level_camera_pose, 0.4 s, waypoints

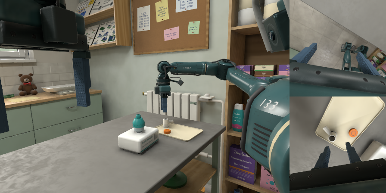R 89 225 916, -1 100 -1, 8 0 -100, 44. L -125 49 233, 0 100 0, 42 0 91, 110. Base. Camera 334, -1 17 99, 100 4 0
R522556479499600499508500400044 L469512308500600500542500591110 B500500500

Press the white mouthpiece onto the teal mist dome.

R525564483500600500551500414044
